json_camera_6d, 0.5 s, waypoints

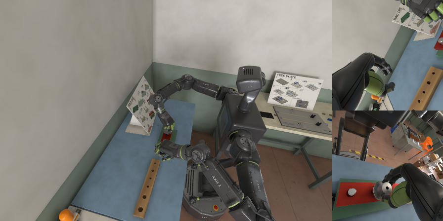R 12 121 1021, -5 75 65, 74 46 -48, 22, tips 14 26 124, 25 64 126, 5 63 125, -10 43 55, -22 42 51. L -24 221 743, -49 67 56, 67 70 -25, 24, tips 15 -27 124, 24 -66 125, 6 -67 125, -10 -41 66, -21 -39 60. Base. Camera 1758, 6 -75 -66
{"right": {"position": [0.012, 0.121, 1.021], "rotation": [0.667, -0.463, 0.584, 0.744, 0.465, -0.481], "gripper": 0.022, "thumb": [0.014, 0.026, 0.124], "index": [0.025, 0.064, 0.126], "middle": [0.005, 0.063, 0.125], "ring": [-0.010, 0.043, 0.055], "little": [-0.022, 0.042, 0.051]}, "left": {"position": [-0.024, 0.221, 0.743], "rotation": [0.561, -0.246, 0.790, 0.666, 0.702, -0.254], "gripper": 0.024, "thumb": [0.015, -0.027, 0.124], "index": [0.024, -0.066, 0.125], "middle": [0.006, -0.067, 0.125], "ring": [-0.010, -0.041, 0.066], "little": [-0.021, -0.039, 0.060]}, "base": [0.000, 0.000, 0.000]}

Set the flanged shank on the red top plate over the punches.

{"right": {"position": [0.013, 0.123, 1.023], "rotation": [0.853, -0.310, 0.421, 0.520, 0.581, -0.626], "gripper": 0.008, "thumb": [0.017, 0.055, 0.114], "index": [0.021, 0.046, 0.119], "middle": [0.005, 0.050, 0.120], "ring": [-0.010, 0.043, 0.055], "little": [-0.021, 0.041, 0.051]}, "left": {"position": [-0.024, 0.221, 0.743], "rotation": [0.561, -0.246, 0.791, 0.666, 0.702, -0.254], "gripper": 0.024, "thumb": [0.015, -0.027, 0.124], "index": [0.024, -0.066, 0.125], "middle": [0.006, -0.068, 0.125], "ring": [-0.010, -0.041, 0.066], "little": [-0.021, -0.039, 0.060]}, "base": [0.000, 0.000, 0.000]}
